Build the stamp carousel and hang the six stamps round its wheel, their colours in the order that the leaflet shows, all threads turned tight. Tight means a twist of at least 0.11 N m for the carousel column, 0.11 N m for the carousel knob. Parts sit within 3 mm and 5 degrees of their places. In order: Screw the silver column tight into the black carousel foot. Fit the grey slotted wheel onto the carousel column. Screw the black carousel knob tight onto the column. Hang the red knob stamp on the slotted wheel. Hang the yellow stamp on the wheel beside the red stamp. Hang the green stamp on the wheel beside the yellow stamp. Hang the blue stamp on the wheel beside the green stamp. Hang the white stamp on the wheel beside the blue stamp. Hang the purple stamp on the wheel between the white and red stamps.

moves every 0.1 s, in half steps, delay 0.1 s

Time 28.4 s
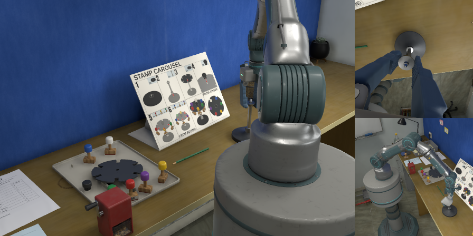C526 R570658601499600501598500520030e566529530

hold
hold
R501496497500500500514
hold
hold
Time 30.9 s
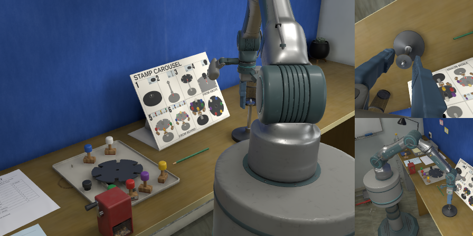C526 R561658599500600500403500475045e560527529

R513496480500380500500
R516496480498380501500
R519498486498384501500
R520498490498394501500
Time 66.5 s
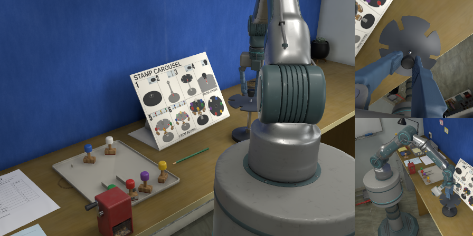C526 R569644598500600500596500472027e564519523

hold
R501506506
R503514512499500498500
R502518511
R500512504
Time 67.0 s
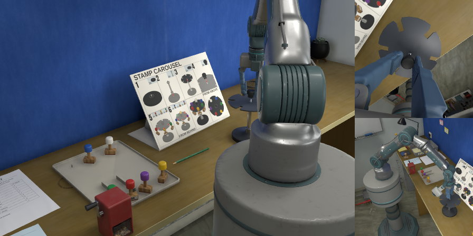C526 R570646599501600500596499472027e564522526

R501508497
R501508497
hold
R501504497
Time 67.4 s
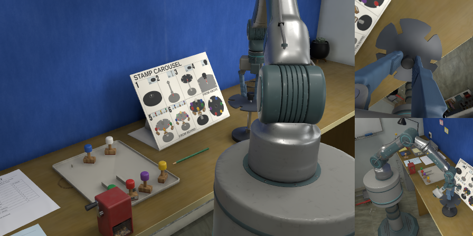C526 R570648600501600500596499472027e564523526

hold
hold
hold
hold
R498498497500510500500
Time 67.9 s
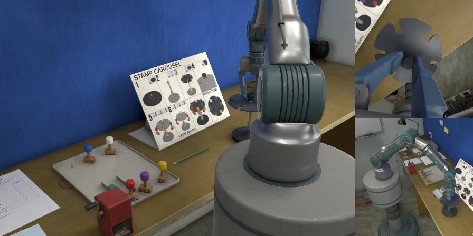C526 R570649600501600500596499472027e564523527

R499500494500526500500
R496500490500560500500
R493500488500592500500
R490498488502614499500
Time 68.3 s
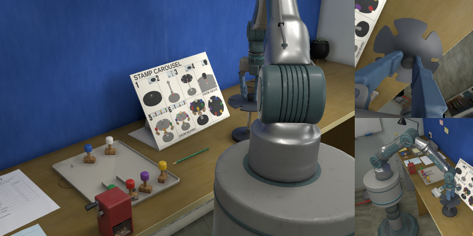C526 R570649599501600500584499446027e564523526

R488498489502622499500
R485498491500624500500
R484498493501624502500
R483498496501624502500
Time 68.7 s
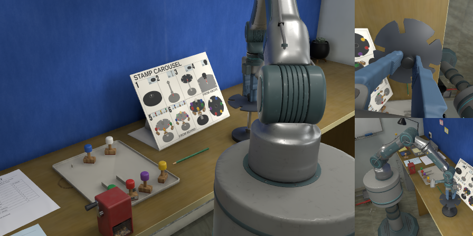C526 R567649597501600499516499401027e563522526

R484498501501626502500
R486498504502626499500
R487498506502626499500
R489498509502624499500
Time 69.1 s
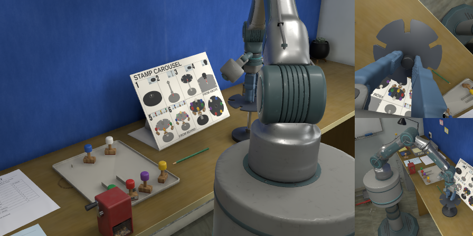C526 R564649598500600499434499425027e562523526

R492498510502624499500
R496498512503624498500
R499498513503626498500
R503498512502626496500
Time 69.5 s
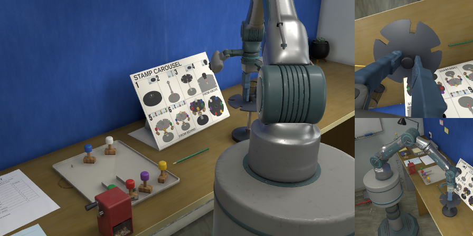C526 R563649600499600499400499502027e562524527

R505498511501624497500
R508498509501624497500
R510498508501624497500
R512498504500626496500
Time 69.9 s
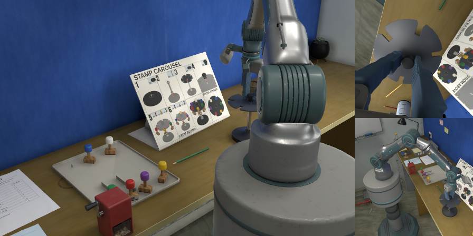C526 R564649603498600500437498578027e563526528

R513498501500626496500
R515498498498626497500
R513498494499624498500
R514498491499624498500
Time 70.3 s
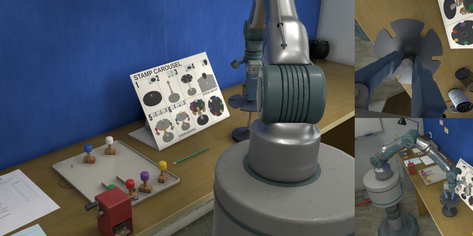C526 R567649604499600502520499598027e564526528

R511498488497624499500
R509498487497622499500
R505498485497612499500
R503498486498588501500
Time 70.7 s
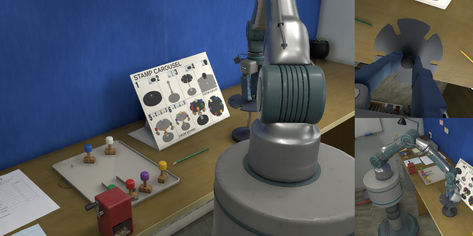C526 R569649603501600501587499550027e564525528

R501498490498560501500
R500498493498532501500
hold
hold
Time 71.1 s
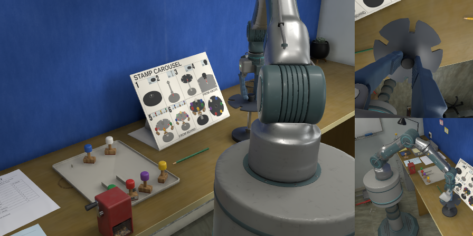C526 R570649601501600501599499514027e564524527

R498498497
hold
R498498497500500500514
hold
hold
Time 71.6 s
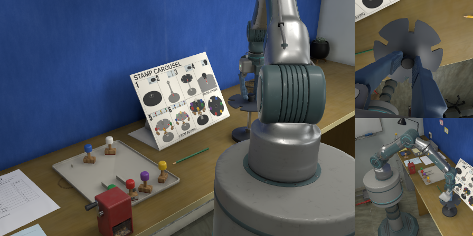C526 R570649601501600501599499514037e564524527

hold
R500498500498484501500
R506498506498454501500
R505498511499422503500
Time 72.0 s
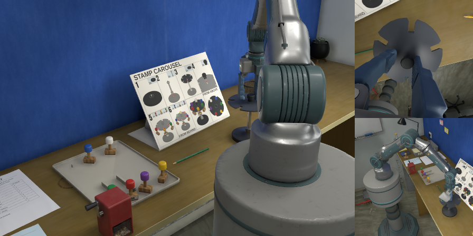C526 R570650602501600500598499521041e565525528

R500498514501398502500
R490496514501384502500
R483496511500378500500
R480496506501378502500
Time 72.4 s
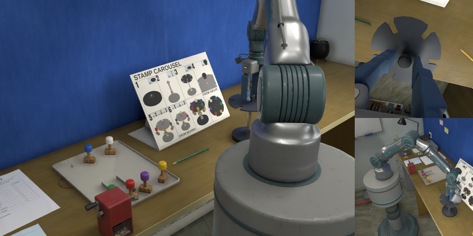C526 R569650605500600500560500580041e564527529

R479496501501378502500
R480496498501378502500
R480496494500378500500
R481498488500380500500
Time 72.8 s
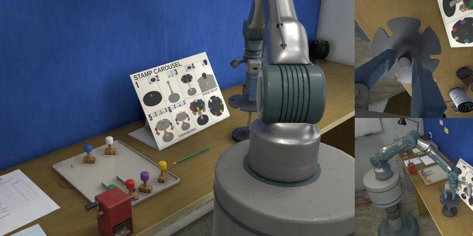C526 R565650606500600500479500598041e562527529

R482496486498380501500
R485496484498378501500
R488496481499378503500
R492498476499380503500
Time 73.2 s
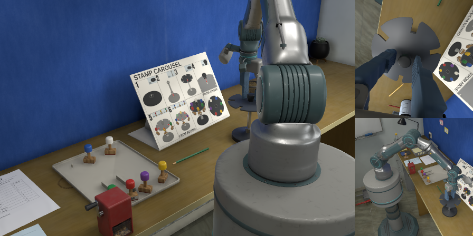C526 R562650603501600500413501549041e560525528

R498496475499380503500
R501496476500378500500
R507496477500378500500
R509498478498378501500
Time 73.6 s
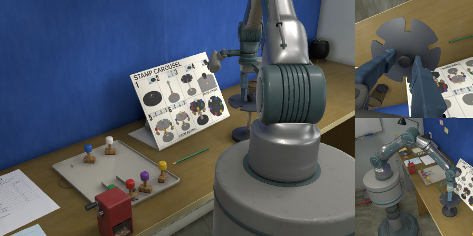C526 R562649599500600501406501467041e560522526

R514496482498380501500
R516496488498382501500
R517496489500386500500
R516498495500404500500
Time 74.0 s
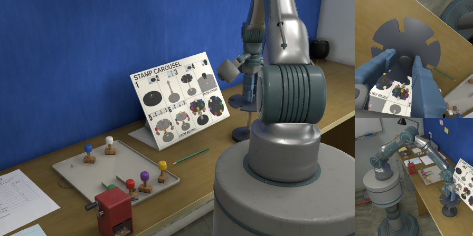C526 R565649596500600500461500408041e562521525

R512498504500430500500
R507498507500458500500
R502498503499480498500
R500496500500496500460
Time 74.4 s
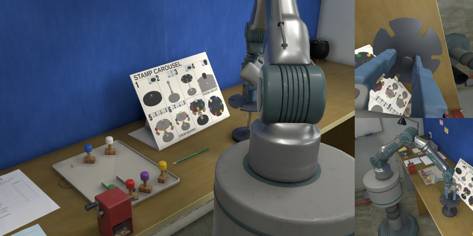C526 R567650597499600500503500400041e563522525

R498496501500500500500
hold
hold
R497496499502518499500
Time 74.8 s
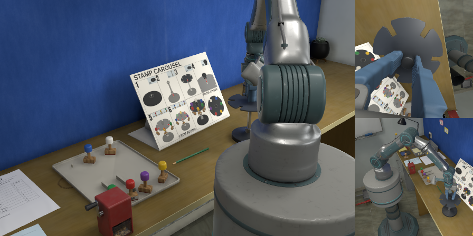C526 R567650597500600499506499400027e563522526

R494496499502546499500
R491496501503578498500
R488496503503602498500
R489496505503616498500
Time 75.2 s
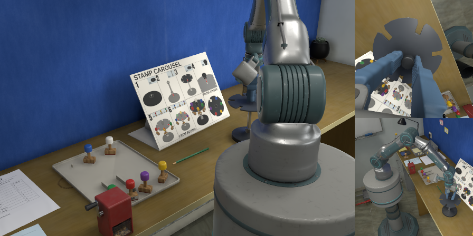C526 R565650597500600499469499405027e562523526

R488496507504620500500
R492496510504622500500
R495496510503622498500
R497496511503622498500
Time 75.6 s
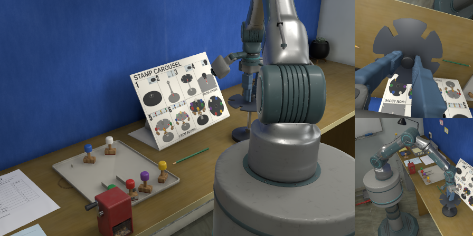C526 R563650599499600499408499460027e562524527

R500496512502620496500
R505496511502620496500
R506496510501622494500
R510496508501622494500
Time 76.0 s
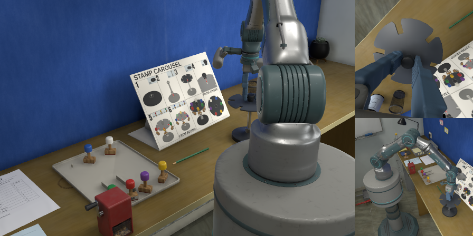C526 R563650602499600500409499542027e562525528

R511496507500620496500
R512496504500620496500
R514496500498622497500
R515496498498622497500
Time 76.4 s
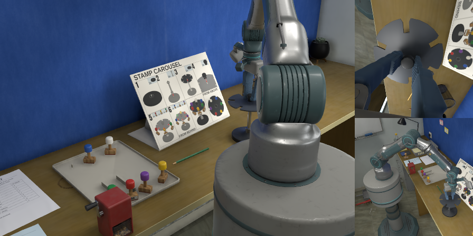C526 R565650604499600500471499596027e563526529

R515496493499622498500
R514496491499620498500
R512496490497620499500
R509496487497618499500
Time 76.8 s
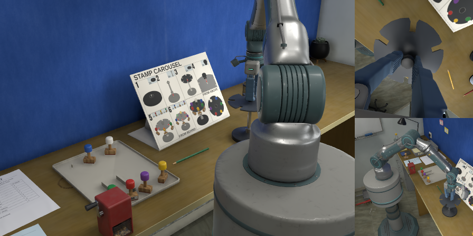C526 R568650604499600501553500585027e564526528

R508496486497614499500
R505496485497598499500
R503496489497572499500
R500496493497542499500
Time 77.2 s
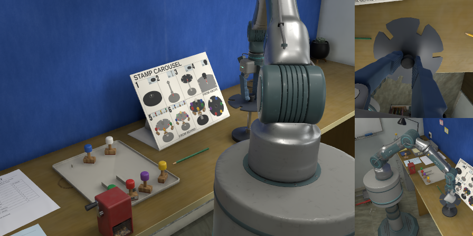C526 R570650602500600501596500527027e565525527

R500496496498518501500
hold
hold
R498496497500500500514
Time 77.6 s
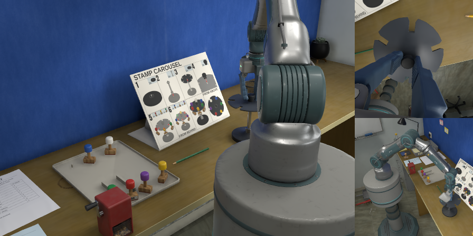C526 R570650601500600500599500515027e565525528

hold
hold
hold
R499496498501494502500
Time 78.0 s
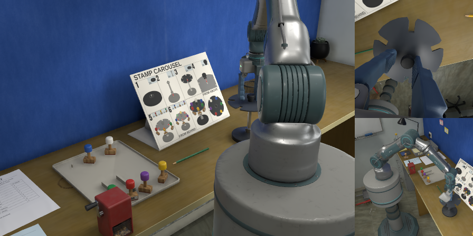C526 R570650601500600500599500515041e565525528

R504496502501470502500
R508496509500438500500
R504496514500406500500
R493498516500388500500
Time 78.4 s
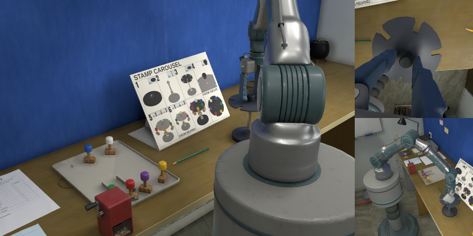C526 R571650603500600500586500550041e565526528

R484498512501378502500
R480496510501376502500
R481496503501376502500
R478496499500376500500
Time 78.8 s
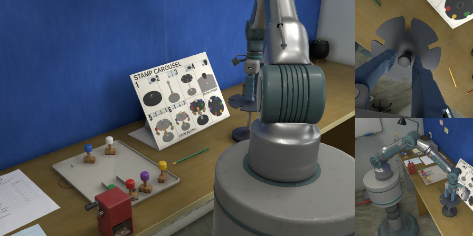C526 R568650606500600500519500598041e564528530

R478498495500376500500
R479496492501376502500
R483496487499376503500
R485496484499378503500
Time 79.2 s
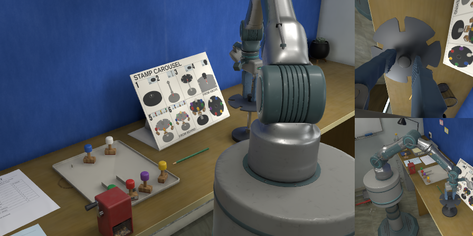C526 R563650605501600500437500578041e561527529

R487498480499378503500
R491498478501376502500
R496496474500376500500
R500496474500376500500
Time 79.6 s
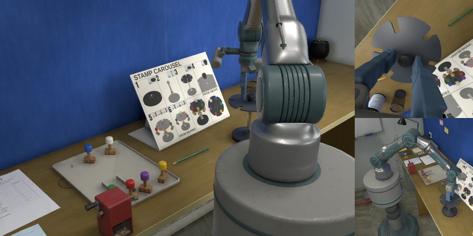C526 R562650601500600501400500503041e560524527

R505496478498376501500
R509498478498376501500
R514496482498378501500
R515496483498378501500
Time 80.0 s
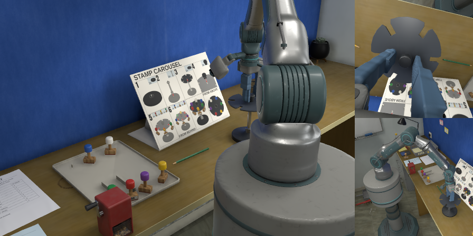C526 R563650597500600501433500426041e561522525

R519496488498382501500
R516498492500390500500
R514498500500414500500
R508498509500440500500
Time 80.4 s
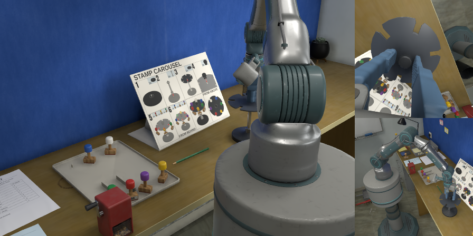C526 R567650596499600501501501400041e563521525

R503498508499470498500
R499496503499490498460
R500496500
hold
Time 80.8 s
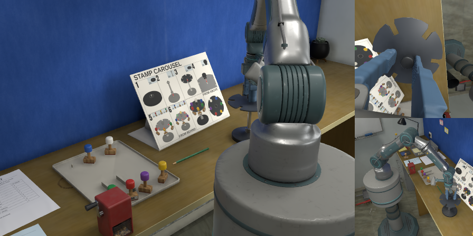C526 R567650597500600499515499401041e563522526

hold
hold
R500496500503500501500
R499496498503506501500
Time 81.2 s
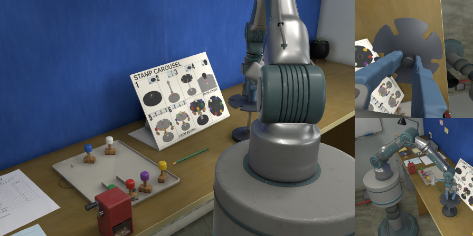C526 R567650597500600499515499401027e563523526

R494496499503532501500
R493496500504562500500
R489496502504592500500
R488496503503612498500
